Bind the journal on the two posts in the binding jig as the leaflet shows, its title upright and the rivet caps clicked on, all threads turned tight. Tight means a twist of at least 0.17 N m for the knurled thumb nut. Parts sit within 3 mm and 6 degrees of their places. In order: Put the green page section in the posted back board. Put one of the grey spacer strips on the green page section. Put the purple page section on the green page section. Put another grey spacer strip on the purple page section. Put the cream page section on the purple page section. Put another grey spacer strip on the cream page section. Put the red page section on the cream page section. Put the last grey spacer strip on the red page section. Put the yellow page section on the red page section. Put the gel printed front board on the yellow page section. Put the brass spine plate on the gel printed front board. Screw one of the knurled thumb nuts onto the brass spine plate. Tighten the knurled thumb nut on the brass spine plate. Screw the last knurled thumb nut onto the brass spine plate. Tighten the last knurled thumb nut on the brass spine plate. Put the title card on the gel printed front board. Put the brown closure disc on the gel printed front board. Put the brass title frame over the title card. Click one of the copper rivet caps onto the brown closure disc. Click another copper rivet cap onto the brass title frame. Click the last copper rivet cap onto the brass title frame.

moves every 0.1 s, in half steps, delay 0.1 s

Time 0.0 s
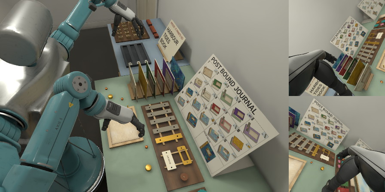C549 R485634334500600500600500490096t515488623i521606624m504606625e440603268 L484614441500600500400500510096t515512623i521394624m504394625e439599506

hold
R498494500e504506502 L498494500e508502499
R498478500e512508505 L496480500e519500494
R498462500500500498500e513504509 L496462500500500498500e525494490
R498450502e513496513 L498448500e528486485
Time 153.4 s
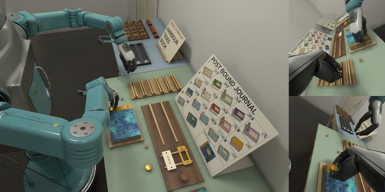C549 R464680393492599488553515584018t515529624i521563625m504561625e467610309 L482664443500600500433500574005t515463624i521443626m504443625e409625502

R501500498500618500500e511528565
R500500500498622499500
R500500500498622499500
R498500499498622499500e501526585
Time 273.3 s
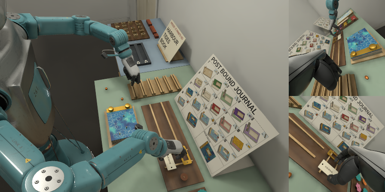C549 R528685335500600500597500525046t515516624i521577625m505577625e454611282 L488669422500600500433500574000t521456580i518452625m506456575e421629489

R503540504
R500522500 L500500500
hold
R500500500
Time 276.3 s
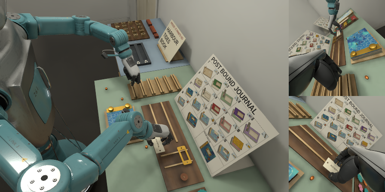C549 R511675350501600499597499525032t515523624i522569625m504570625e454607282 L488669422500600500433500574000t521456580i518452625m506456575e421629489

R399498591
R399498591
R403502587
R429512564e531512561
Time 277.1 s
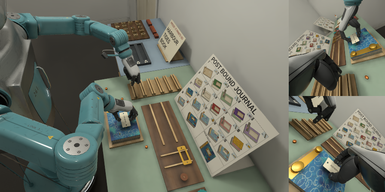C549 R481678376501600499597500525032t515523624i522569625m504570625e463610299 L488669422500600500433500574000t521456580i518452625m506456575e421629489

hold
R500502500
R500508500502502501500
R502514501502504501500
R502512501
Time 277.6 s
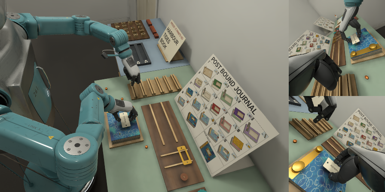C549 R481679376500600500597500524032t515523624i522569625m504570625e463611300 L488669422500600500433500574000t521456580i518452625m506456575e420629489

hold
hold
hold
hold
R498502499499500497500
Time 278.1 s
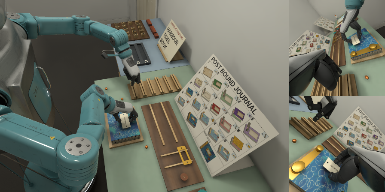C549 R481680377500600500597500524032t515523624i522569625m504570625e464612300 L488669422500600500433500574000t521456580i518452625m506456575e420629489

R498504499
R500508500
hold
hold
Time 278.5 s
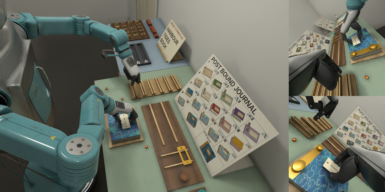C549 R481681377501600500597499524032t515523624i522569625m504570625e464613300 L488669422500600500433500574000t521456580i518452625m506456575e420629489

hold
hold
hold
R500498500
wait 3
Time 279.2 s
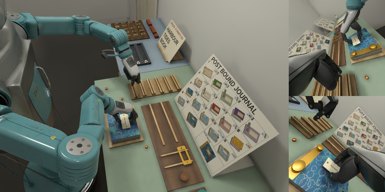C549 R481681377501600500597499524032t515523624i522569625m504570625e464612300 L488669422500600500433500574000t521456580i518452625m506456575e420629489

R500502500
R500502500501498503500
hold
hold
hold
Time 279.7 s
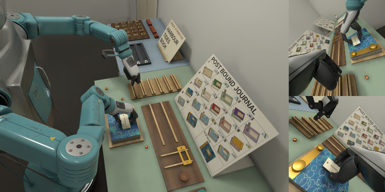C549 R481681377500600500597500525032t515523624i522569625m504570625e463612300 L488669422500600500433500574000t521456580i518452625m506456575e420629489

R500502500
R500504500t501508499i499494499
R500504500t500503500i500498500m500499500
Rt500499500i500501500m500501500
R500502500t500499500i500501500m500502500
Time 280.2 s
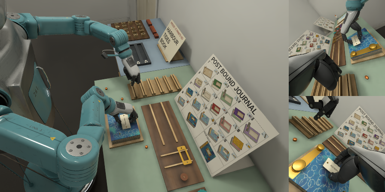C549 R481681377500600500597500525034t515522624i522570625m504571625e463613300 L488669422500600500433500574000t521456580i518452625m506456575e420629489

Rt500498500i500502500m500502500
Rt500497500i500502500m500503500
Rt500496500i500504500m500503500
Rt500496500
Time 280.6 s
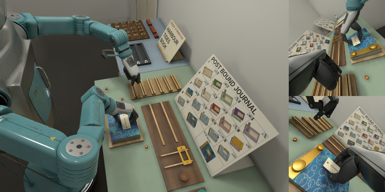C549 R481682377500600500597500525038t515520624i522572625m504574625e463613300 L488669422500600500433500574000t521456580i518452625m506456575e420629489

Rt500496500i500504500
hold
hold
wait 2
R518474480500498500500t500502500i500499500m500499500
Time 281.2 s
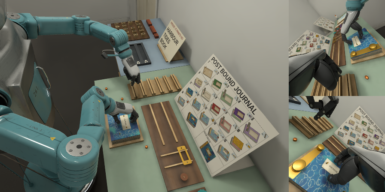C549 R481682377500600500597500525043t515517624i522575625m504575625e463613300 L488669422500600500433500574000t521456580i518452625m506456575e420629489

R541450455500494500500t500504500
R565462434500490500500t500508500i499496500m500498500e465464430
R579490418500486500500t501511498i499493499m500497499
R587506411500486500500t500501500i500499500m500499500
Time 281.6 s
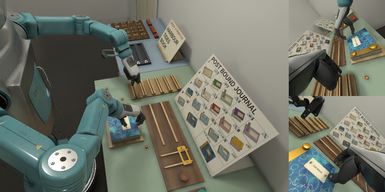C549 R496675362500600500595500532030t516526623i521570625m504572624e457607287 L488669422500600500433500574000t521456580i518452625m506456575e420629489

R588508409500486500500t500497500i500502500m500501500
R587508411500484500500t499494501
R585508410500484500500m500501501e479492474
R586508408499486497500e487492485
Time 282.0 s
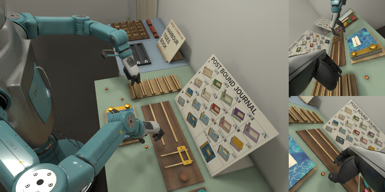C549 R512677345499600500591501541037t515521624i521573625m504574625e450606278 L488669422500600500433500574000t521456580i518452625m506456575e420629489

R588506409499486497500
R587508411500484500500
R587508411500484500500
R584508412498486499500
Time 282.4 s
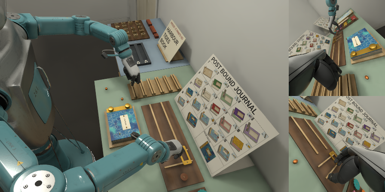C549 R531679326499600500586501551038t515520624i521573625m504573626e452608279 L488669422500600500433500574000t521456580i518452625m506456575e421629489

R579508418498486499500
R553506445501490498500
hold
R503500495
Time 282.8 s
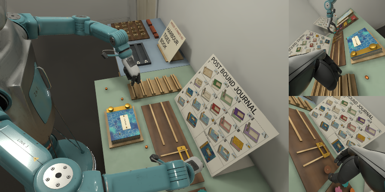C549 R542680315499600501582500557038t515520624i521573625m504573626e456614285 L488669422500600500433500574000t521456580i518452625m506456575e421629489

hold
R501502498498500499500
R499518506
R496538513498500499500
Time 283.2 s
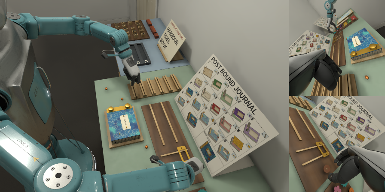C549 R542682316500600500582500557038t515520624i521573625m504573626e456614286 L488669422500600500433500574000t521456580i518452625m506456575e421629489

R496548513
R497542505
R499526502
R500510500
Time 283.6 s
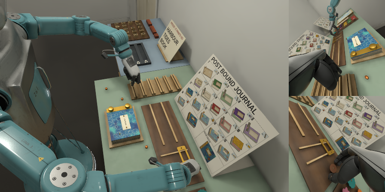C549 R541689317500600500582500557038t515520624i521573625m504573626e456618287 L488669422500600500433500574000t521456580i518452625m506456575e421629489

hold
Rt500502500i500499500m500498499
Rt500505500i500496500m500494499
Rm500495500
Rt500505500i500496500m500496500
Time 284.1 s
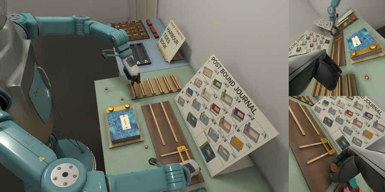C549 R541690317500600500582500557031t515524624i521570625m504569625e456619287 L488669422500600500433500574000t521456580i518452625m506456575e421629489

Rt500504500i500496500m500496500
Rt500504500i500496500m500495500
Rt500504500i500496500
Rt500504500i500496500m500496500
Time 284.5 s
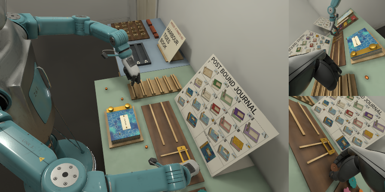C549 R541689317500600500582500557023t515528624i521567625m504564625e456619287 L488669422500600500433500574000t521456580i518452625m506456575e421629489

Rt500499500i500501500m500495500
Rm500495500
Rt500501500i500499500m500501500
Rt500507498i500496499m500501499
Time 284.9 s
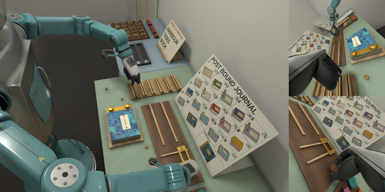C549 R541689317500600500582500557022t515527625i521567625m504561626e456619287 L488669422500600500433500574000t521456580i518452625m506456575e421629489

Rt500507499
Rm500499500
hold
Rt501505499i500496499m500498500
